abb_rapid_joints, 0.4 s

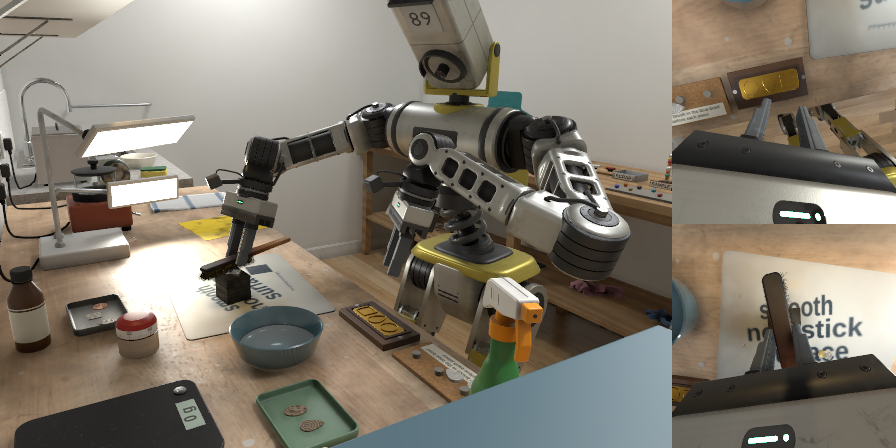R joints 66 41 -65 108 -122 92 52, 493 -154 966, 35 5 -94, 14 -99 0, 24. L joints 66 43 -65 140 -110 99 55, 321 104 987, 24 -16 -96, -56 -83 0, 37. Torso joints 432. Base. Camera 944 733 1324, -59 -75 -29, -79 62 0
T_ROB_R: MoveAbsJ [65.9,40.6,-64.7,108.5,-121.5,91.5,51.6], vmax, fine, tool0;
T_ROB_R: g_MoveTo 23.7;
T_ROB_L: MoveAbsJ [66.1,43.1,-65.5,140.2,-109.9,98.9,55.1], vmax, fine, tool0;
T_ROB_L: g_MoveTo 36.6;
Set_torso [432.0];
Set_base [0.0,0.0,0.0];

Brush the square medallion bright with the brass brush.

T_ROB_R: MoveAbsJ [67.2,37.8,-66.5,101.7,-122.4,88.4,48.7], vmax, fine, tool0;
T_ROB_R: g_MoveTo 0.0;
T_ROB_L: MoveAbsJ [66.1,43.1,-65.4,140.2,-109.9,98.9,55.2], vmax, fine, tool0;
